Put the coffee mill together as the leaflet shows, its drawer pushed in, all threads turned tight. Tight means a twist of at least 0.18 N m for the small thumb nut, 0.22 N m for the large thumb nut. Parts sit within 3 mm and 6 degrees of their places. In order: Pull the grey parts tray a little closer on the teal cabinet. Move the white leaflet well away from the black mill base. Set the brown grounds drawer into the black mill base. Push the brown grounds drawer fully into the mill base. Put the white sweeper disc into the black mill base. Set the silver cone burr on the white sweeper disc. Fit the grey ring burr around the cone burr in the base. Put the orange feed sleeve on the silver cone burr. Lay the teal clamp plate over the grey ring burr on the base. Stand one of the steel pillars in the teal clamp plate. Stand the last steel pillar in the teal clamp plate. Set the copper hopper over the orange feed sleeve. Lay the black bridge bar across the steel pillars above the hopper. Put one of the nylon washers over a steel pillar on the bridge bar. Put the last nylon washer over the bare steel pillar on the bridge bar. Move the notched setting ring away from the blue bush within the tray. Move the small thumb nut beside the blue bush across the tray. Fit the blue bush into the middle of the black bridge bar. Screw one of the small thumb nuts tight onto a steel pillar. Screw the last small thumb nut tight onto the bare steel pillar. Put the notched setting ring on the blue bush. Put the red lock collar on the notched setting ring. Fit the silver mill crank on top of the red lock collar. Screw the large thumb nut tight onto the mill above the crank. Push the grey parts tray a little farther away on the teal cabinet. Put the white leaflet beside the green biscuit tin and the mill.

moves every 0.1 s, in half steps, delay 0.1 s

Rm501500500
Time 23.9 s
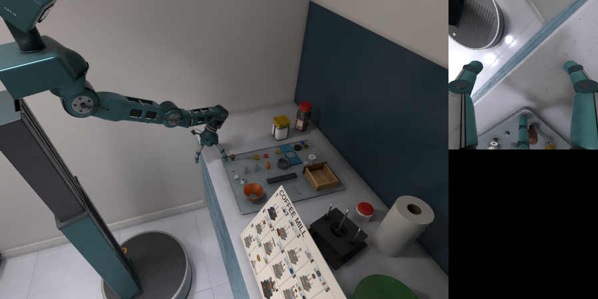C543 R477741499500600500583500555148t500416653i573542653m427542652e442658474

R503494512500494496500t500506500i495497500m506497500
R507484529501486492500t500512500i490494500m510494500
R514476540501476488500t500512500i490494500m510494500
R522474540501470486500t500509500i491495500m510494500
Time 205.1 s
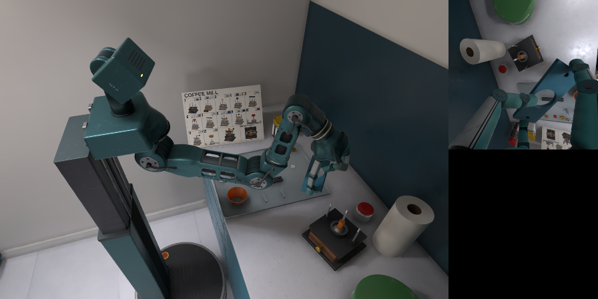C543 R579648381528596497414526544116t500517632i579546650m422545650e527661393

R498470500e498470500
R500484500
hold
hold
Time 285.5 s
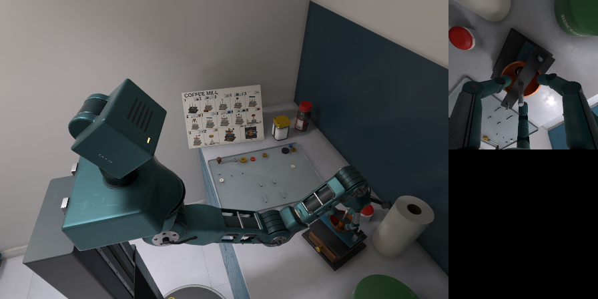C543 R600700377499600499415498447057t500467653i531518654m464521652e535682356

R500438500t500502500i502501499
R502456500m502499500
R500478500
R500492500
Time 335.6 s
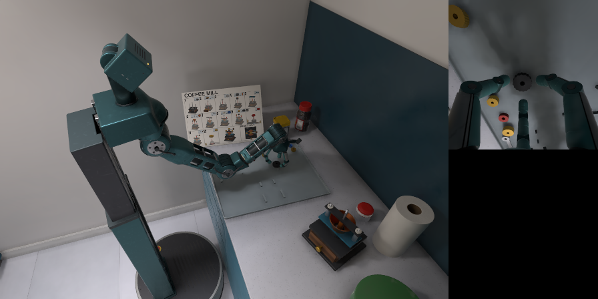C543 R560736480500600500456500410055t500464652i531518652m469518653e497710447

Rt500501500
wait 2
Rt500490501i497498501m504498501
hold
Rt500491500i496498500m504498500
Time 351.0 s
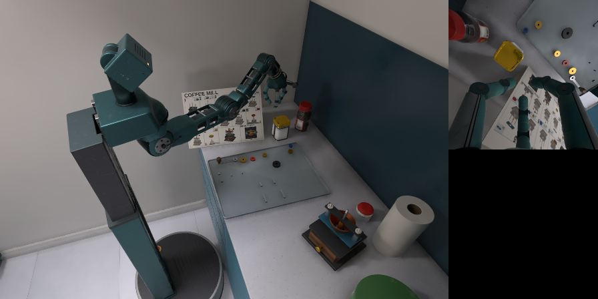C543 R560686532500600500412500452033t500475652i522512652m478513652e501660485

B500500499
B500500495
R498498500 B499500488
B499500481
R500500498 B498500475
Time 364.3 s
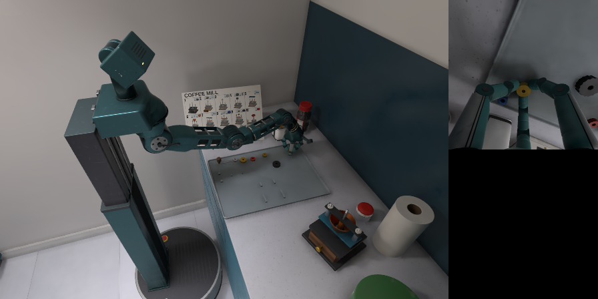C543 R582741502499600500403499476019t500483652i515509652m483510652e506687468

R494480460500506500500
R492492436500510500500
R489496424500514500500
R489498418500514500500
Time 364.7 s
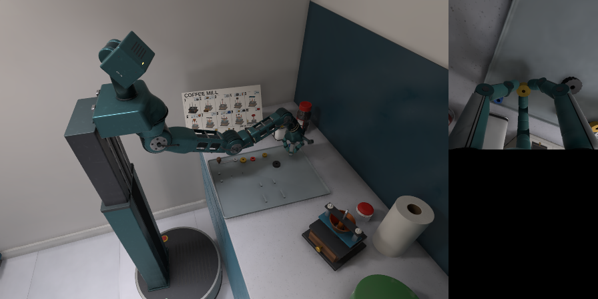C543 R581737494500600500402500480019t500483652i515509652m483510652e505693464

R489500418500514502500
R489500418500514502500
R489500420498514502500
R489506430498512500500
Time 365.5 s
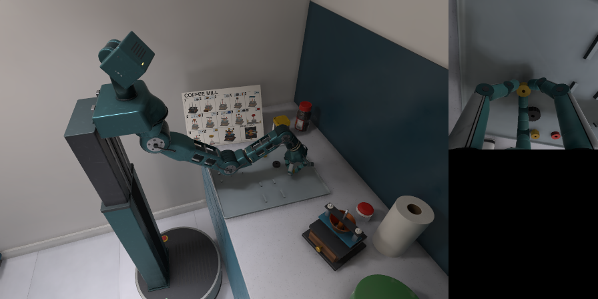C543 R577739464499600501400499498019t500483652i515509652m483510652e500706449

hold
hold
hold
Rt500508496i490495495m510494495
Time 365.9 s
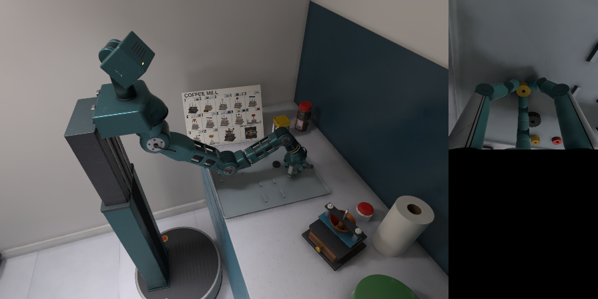C543 R577741464499600500400499498019t500483652i515509652m483510652e500707449

Rt500499500i499500500m501500500
Ri501500500m499500500
Rt500499500i501501500m499501500
Rt500499500i501501500m499501500
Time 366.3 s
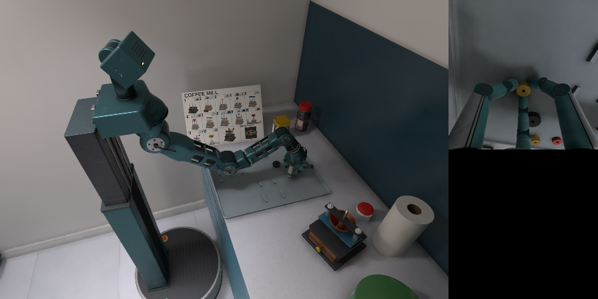C543 R577741464499600500400499498023t500481652i517510653m482511652e500707449

Rt500498500i502501500m498501500
Rt500492500i505503500m495503500
Rt500493500
Rm497502500
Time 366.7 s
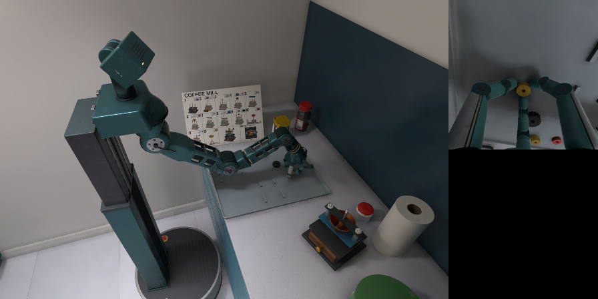C543 R577741464499600500400499498031t500476652i520512652m479512652e500707449

Ri502501500
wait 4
R500492500
R500476500
R500466500
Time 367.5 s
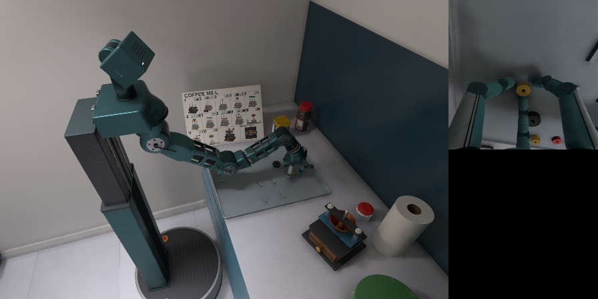C543 R577741464499600500400499498037t500473652i523513652m477513652e500707449

R500466500
R498476500
hold
R500498500
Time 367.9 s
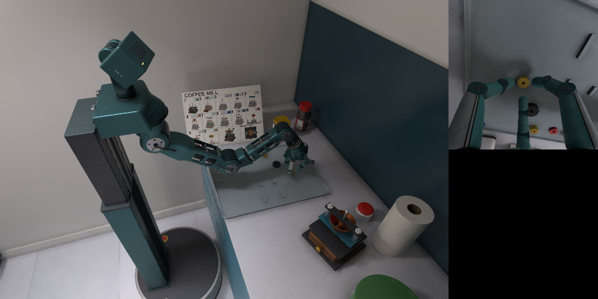C543 R577734464500600500400500498037t500473652i523513652m477513652e501705450

hold
hold
R503488524508500496500t500504500i497498500m504498500
R508476550514498493500t500504499i495497498m505497498
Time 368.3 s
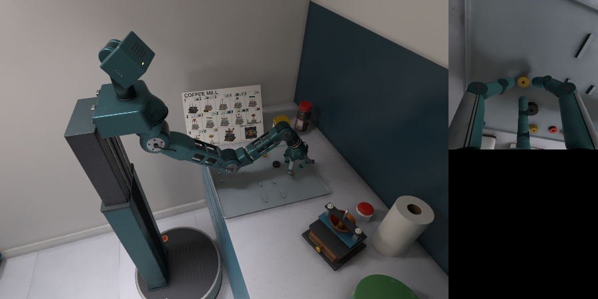C543 R577734465500600501400500498037t500473652i523513652m477513652e502705450

R511476570520498489500t500502500i498499500m501499500
R511484584524498487500t500502499i497498499m503498499
R513492590526498487500t500508497i491495496m509495496
R513496592528496487500t500501500i499500500m501500500
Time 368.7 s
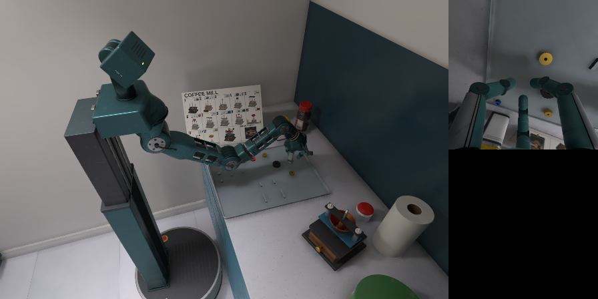C543 R580729481508598516400508497028t500477652i519511652m481511651e501704453

R513500588527496485500t500504499i494497498m505497498
R513504588527498485500t500496502i504503503m495503503
R513506590528498487500i504502502
R511508586526498487500m496502502
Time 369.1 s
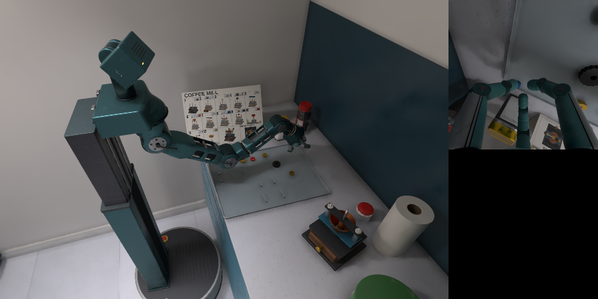C543 R583729502517592536402519498022t500479651i516509651m483510651e499705458

R509514568520498489500
R504516546514500491500
R501510524
R500504506
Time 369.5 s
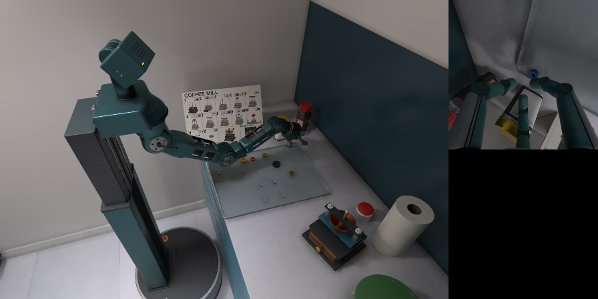C543 R584732515523585547403526500028t500477652i519511652m481511652e497705461

hold
hold
hold
R506506508
R511512514502500498500
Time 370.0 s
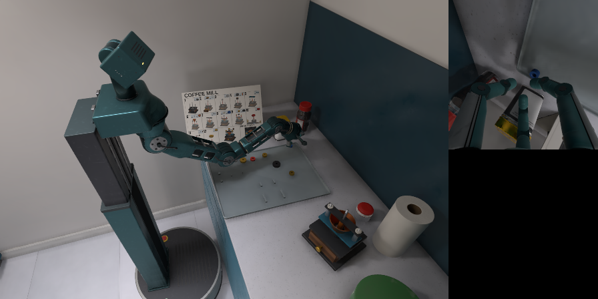C543 R585732515523585547403526500028t500477652i519511652m481511652e497706461

R510516512
R506518506
R502518502
R500518500
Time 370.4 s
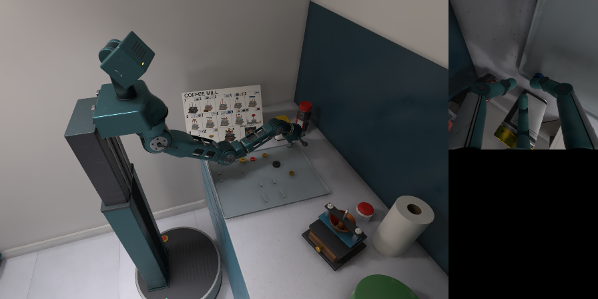C543 R587736518524584548404527500028t500477652i519511652m481511652e497704462

R500512500
hold
hold
R500504500i503502501
R496504496i504502502
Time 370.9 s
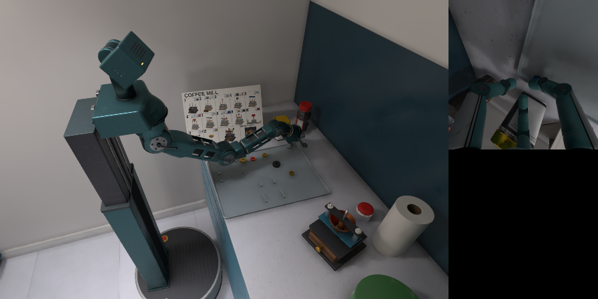C543 R587737518524584548404527500026t500477652i517510651m481511652e497705462

R494504490i505503502
R489504484
R485504479
R483504477i506504503
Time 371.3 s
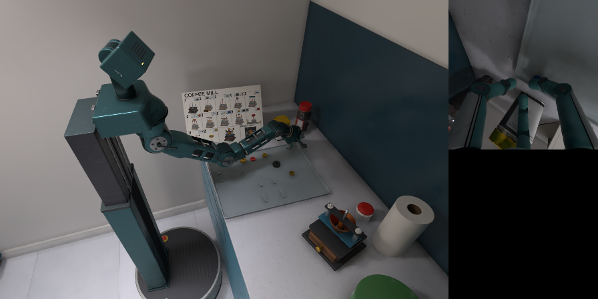C543 R585737516524584548404527500026t500477652i517510651m481511652e496707461

R483504477
R483504477i507504503
R483506477
R485506479
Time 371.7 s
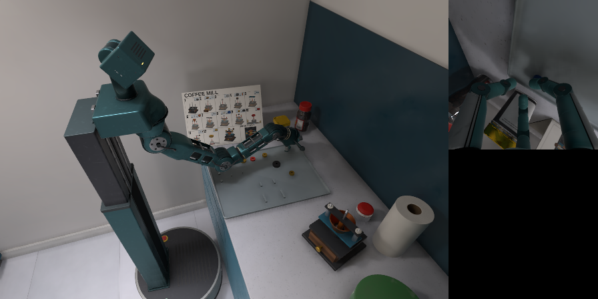C543 R582737511524584548404528501027t500477652i518510652m481511652e493711458

R487506482i507504502
R492506488i508504503
hold
R500502498
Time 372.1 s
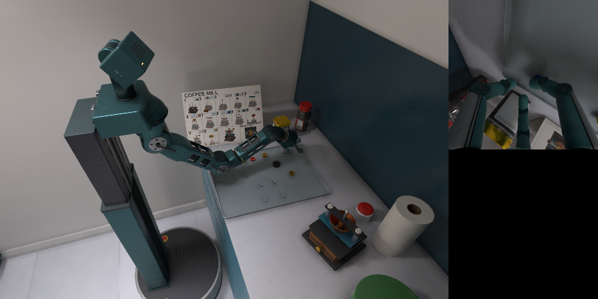C543 R580737508524584548404528500027t500477652i518511652m481511652e491714456

R500498498i508505503
R500494498
R500492498
Ri504502501
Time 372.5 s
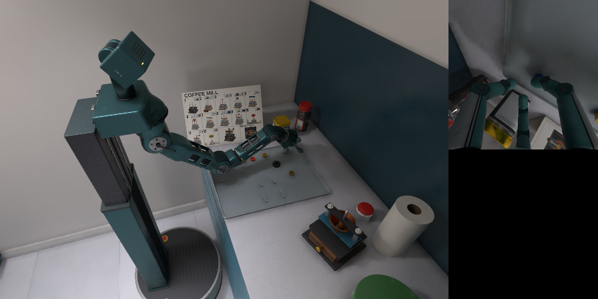C543 R579736508524584548404527500030t500477652i522513654m481511652e491714456

R500498500i501501500
Ri500500499
Ri497499499
R500498500498500500500i495497498
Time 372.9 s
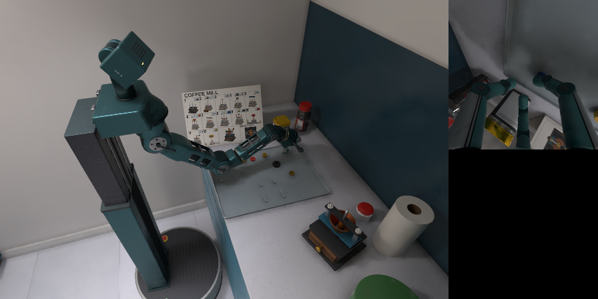C543 R579735508524584548404527500032t500477652i525514654m481511652e491713456

R498488498492498504500
R498480496484496507500
R498482494476492509500
R496488494468490511500
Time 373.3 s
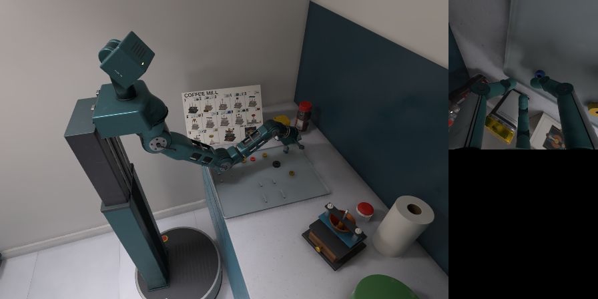C543 R579733507520589541403524496029t500477652i520512652m481511652e493711458

R496494494466490513500
R498502494466490513500
R498512496466488513500
R498518502468488513500
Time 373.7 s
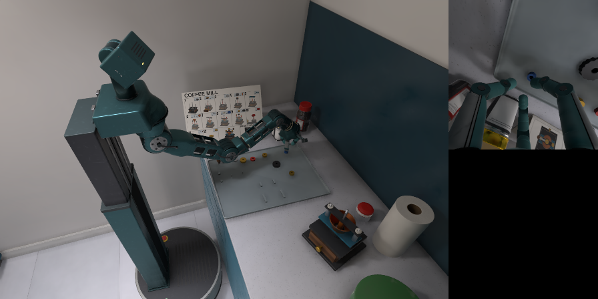C543 R578733505508598519402512484029t500477652i520512652m481511652e499702463

R498520502472492511500
R500516502480494507500
R500510502490496502500
R500502500496498500500
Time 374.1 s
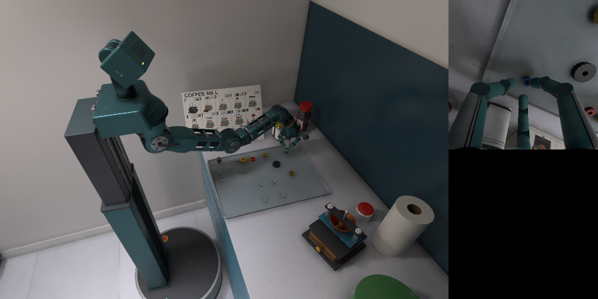C543 R578737505500600501403501477029t500477652i520512652m481511652e503692469

hold
hold
hold
R494480498
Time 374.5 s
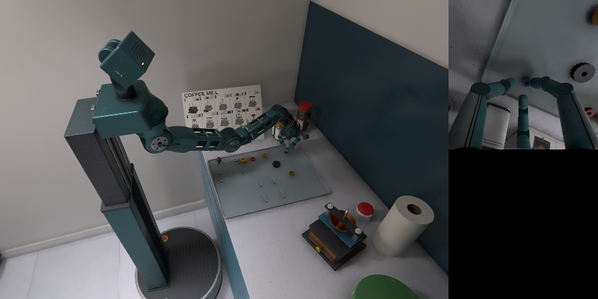C543 R577737505500600500403500476029t500477652i520512652m481511652e503691469

R488458492
R473446487
R461446479
R463456481
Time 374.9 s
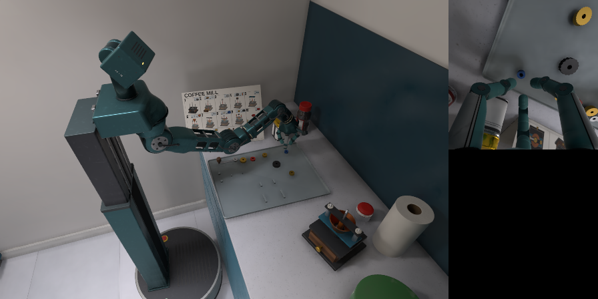C543 R573728503501600501403501476029t500477652i520512652m481511652e502693469

R473470487
R486484495
R496494498
hold
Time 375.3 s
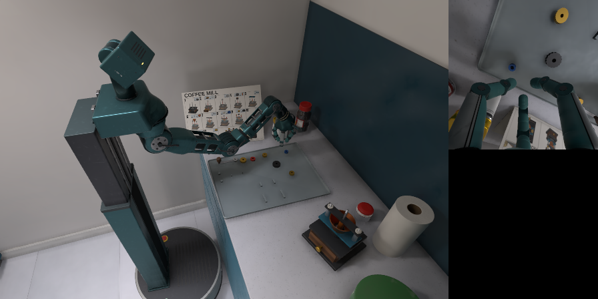C543 R569722500501600501403501476029t500477652i520512652m481511652e500697468

hold
hold
R518514507500506502500
R535530513500512502500
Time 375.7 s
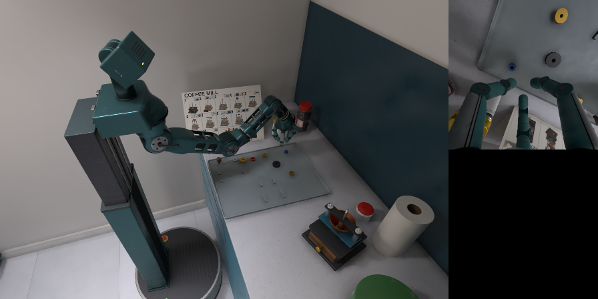C543 R569722500500600500403500477029t500477652i520512652m481511652e500696468

R537546513500512500500
R528556511500510500500
R516558505
R508552502500502498500
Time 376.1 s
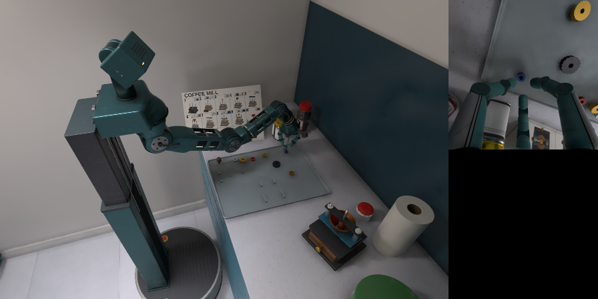C543 R576733503498600500401498485029t500477652i520512652m481511652e503692470

R502544500500502498500
R500536502
R500522500
hold
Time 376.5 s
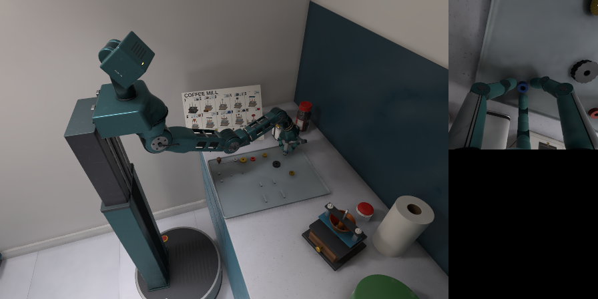C543 R576742503499600500401499486028t500478652i520511652m481511652e502693469

hold
Rt500504500i496498500m504498500
hold
Rt500504500
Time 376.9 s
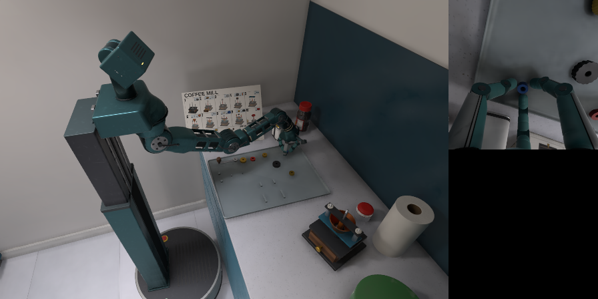C543 R576742503500600500401500485025t500479652i518511652m482510652e502693469

Rt500504500i496498500m504498500
Rt500504500i496498500m504498500
Rt500504500m504498500
Rt500501499i498499499m502499499
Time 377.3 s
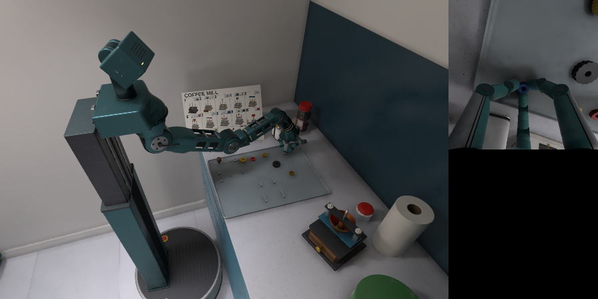C543 R576741503500600500401500486017t500483653i515509653m486508653e502693469

Rt500505497i493496496m507496496
R500504500t500509495i488493493m512493493
Rt500510496i487493493m513493493
Rt500509496
hold
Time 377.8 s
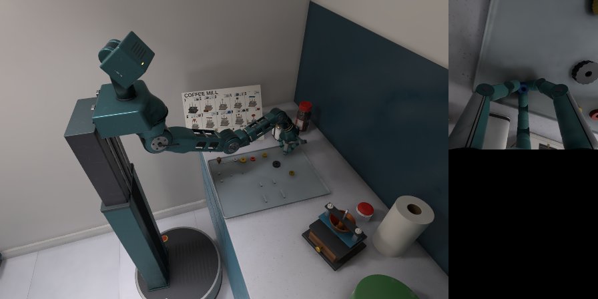C543 R576742503500600500401500485014t500484651i514508652m487508652e502693469

hold
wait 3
R500494500
R500480500
R496456504
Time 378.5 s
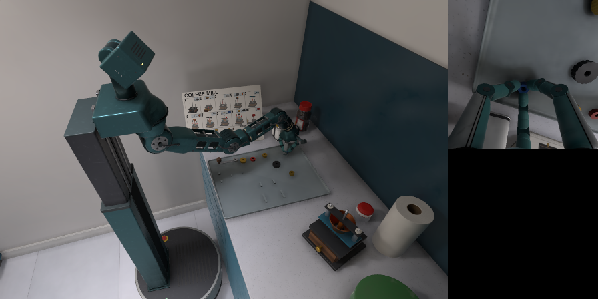C543 R576741503499600500401499486014t500485652i514508652m487508652e502693469

R484432507502496498500
R469420515504494496500
R453420526504492494500
R443424534504490494500
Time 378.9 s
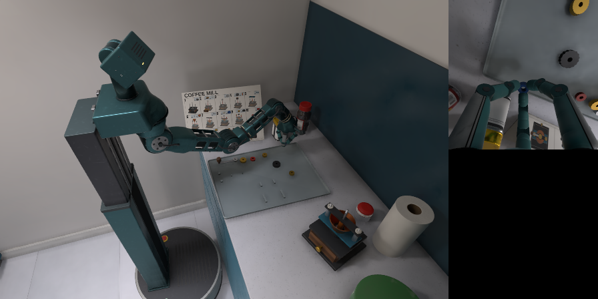C543 R572726505502600502402502483014t500485652i514508652m487508652e501694470

R437428538506488494500
R435430540506488494500
R436432542506488494500
R434434543506488496500
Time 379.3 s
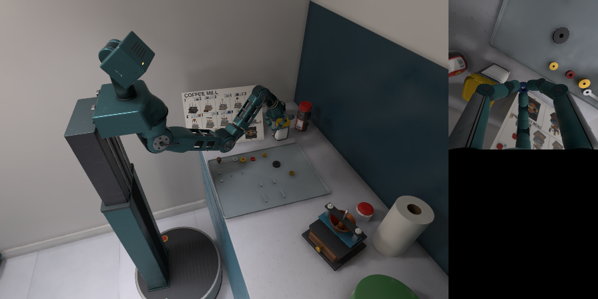C543 R559710514508599507404510475014t500485652i514508652m487508652e496697475

R434434545506490494500
R434434545504490494500
R434434545504488494500
R434434545506488494500
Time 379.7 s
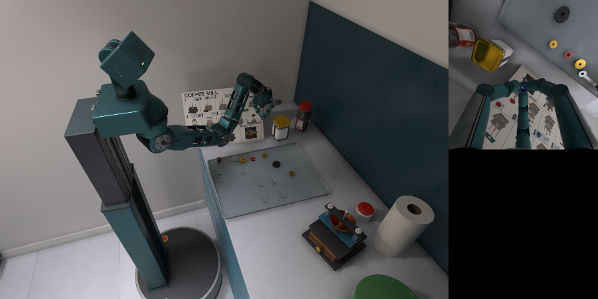C543 R544696524513599512407516467014t500485652i514508652m487508652e491695483

R436434544506488494500
R436434544506488492500
R434436545506488492500
R434436543506488494500
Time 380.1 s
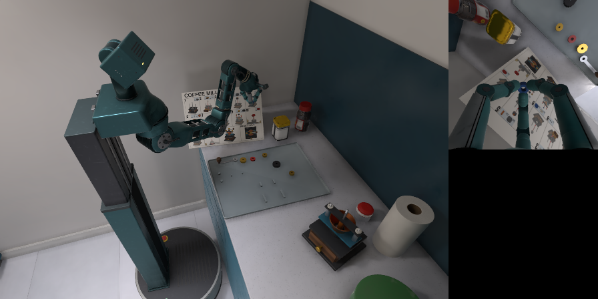C543 R530681533518597518411523460014t500485652i514508652m487508652e486689492

R434436543506488494500
R434434543506490494500
R434436543506490494500
R431436541506488494500
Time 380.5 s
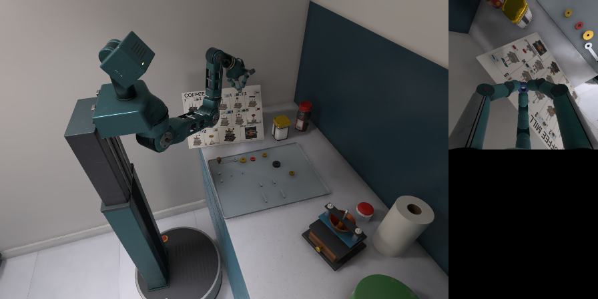C543 R515667543521595523416530454014t500485652i514508652m487508652e479681502

R431436539504488494500
R439442534504490494500
R451452526504492496500
R471470515502494498500
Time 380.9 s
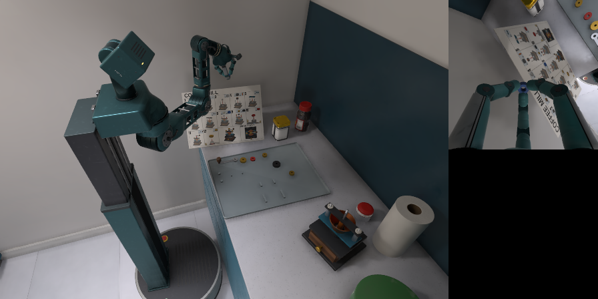C543 R501654551523593528422535448014t500485652i514508652m487508652e469671510

R488488506502496500500
hold
hold
hold
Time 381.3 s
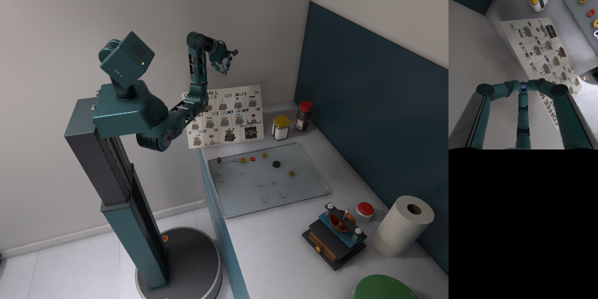C543 R499651553523593530423536447014t500485652i514508652m487508652e466668512

B500500499
B499500494
B499500486
B498500478
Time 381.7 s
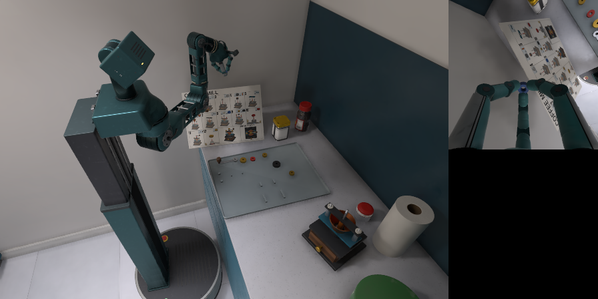C543 R500651552523593530423536448014t500485652i514508652m487508652e467668512

R502498498 B498500471
R502498498 B497500465
B496500459
B496500453
